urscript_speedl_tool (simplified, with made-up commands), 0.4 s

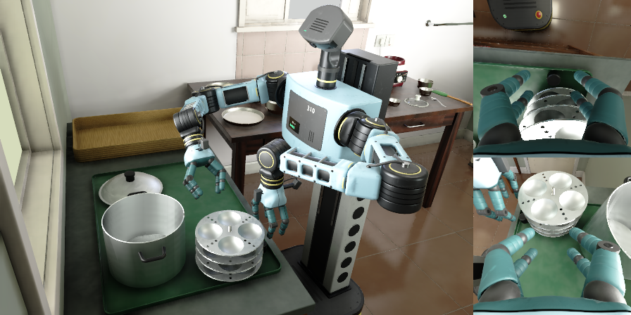R -55 612 903, 33 68 -65, -89 0 -46, 50, tips 19 -33 131, 19 33 131, -19 33 131, -19 -33 131. L 117 677 842, 2 100 0, 42 0 -91, 64, tips 19 40 131, 19 -40 131, -19 -39 131, -19 39 131. Base. Camera 767, 2 49 87, 100 -4 0

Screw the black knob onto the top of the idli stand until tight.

right: speedl(in_tool([0.000, 0.000, 0.000, 0.00, 0.00, 0.00]), a=5)
right: rq_move(141)
right: set_thumb([0.000, 0.000, 0.000])
right: set_index([0.000, 0.000, 0.000])
right: set_middle([0.000, 0.000, 0.000])
right: set_ring([0.000, 0.000, 0.000])
left: speedl(in_tool([-0.001, -0.001, 0.037, 0.01, -0.03, -0.18]), a=5)
left: rq_move(109)
left: set_thumb([0.000, 0.000, 0.000])
left: set_index([0.000, 0.000, 0.000])
left: set_middle([0.000, 0.000, 0.000])
left: set_ring([0.000, 0.000, 0.000])
set_base([0.000, 0.000, 0.000])
